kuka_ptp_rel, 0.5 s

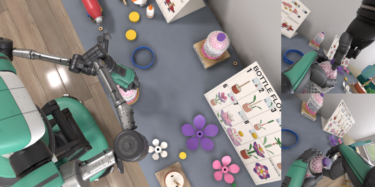R joints 110 12 -99 99 78 -115 121, 452 -29 171, -19 -17 -97, 71 -70 -2, 43, tips 15 19 124, 23 77 126, 6 77 125, -10 41 62, -22 39 55. L joints 13 37 -37 121 36 -13 74, 454 -33 129, 9 -98 -18, -99 -7 -10, 62, tips 16 -5 125, 21 -80 125, 4 -85 125, -13 -90 122, -28 -85 109. Torso joints 204. Base. Camera 360 -287 1370, 10 16 -98, 84 -54 0

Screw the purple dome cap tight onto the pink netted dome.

R: PTP_REL {A1 6.11, A2 6.81, A3 -5.04, A4 12.49, A5 -2.48, A6 12.59, A7 8.70}
R: GRIP(41.9)
R: SET_ring({ring_x 0.1, ring_y 0.2, ring_z 1.4})
R: SET_little({little_x 0.0, little_y 0.1, little_z 2.4})
L: PTP_REL {A1 0.05, A2 0.11, A3 -0.31, A4 -0.46, A5 0.17, A6 0.47, A7 -0.10}
L: GRIP(47.9)
SET_torso({t1 2.0})
